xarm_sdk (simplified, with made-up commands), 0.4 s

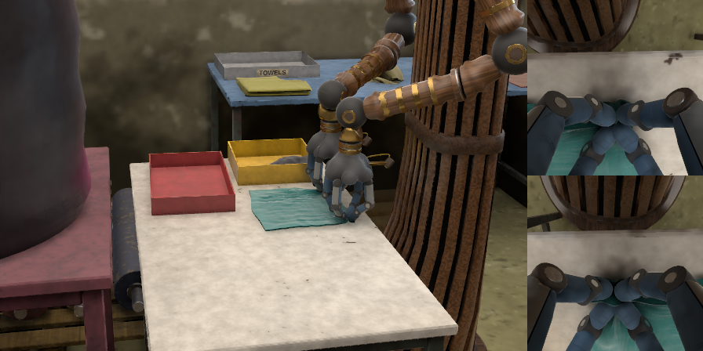R 236 27 15, 0 1 -100, 64 77 1, 12, tips 0 -18 172, 14 -1 170, -1 14 170, -13 0 169. L 218 212 15, 0 0 -100, -77 64 0, 10, tips 0 17 171, 13 1 169, -3 -13 169, -9 0 167. Base. Camera 603 2006 808, -8 -93 -35, -100 9 1
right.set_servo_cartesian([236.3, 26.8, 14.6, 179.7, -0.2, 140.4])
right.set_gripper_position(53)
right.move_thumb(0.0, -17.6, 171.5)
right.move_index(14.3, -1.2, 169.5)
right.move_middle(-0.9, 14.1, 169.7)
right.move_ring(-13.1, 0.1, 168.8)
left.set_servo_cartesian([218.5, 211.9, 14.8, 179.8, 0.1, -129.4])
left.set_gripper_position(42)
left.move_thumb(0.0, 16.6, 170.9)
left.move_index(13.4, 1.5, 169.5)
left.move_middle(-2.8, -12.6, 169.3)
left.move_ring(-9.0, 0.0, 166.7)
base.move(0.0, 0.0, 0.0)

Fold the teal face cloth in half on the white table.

right.set_servo_cartesian([231.1, 31.3, 13.7, 179.8, -0.3, 140.5])
right.set_gripper_position(0)
right.move_thumb(0.0, -1.6, 162.0)
right.move_index(-10.9, 0.3, 153.2)
right.move_middle(0.0, -10.4, 153.3)
right.move_ring(10.0, 0.1, 154.3)
left.set_servo_cartesian([214.5, 207.8, 15.0, 179.8, 0.1, -129.5])
left.set_gripper_position(0)
left.move_thumb(0.0, 0.1, 161.9)
left.move_index(-11.9, 0.2, 153.5)
left.move_middle(0.0, 12.2, 153.3)
left.move_ring(11.2, -0.3, 154.8)
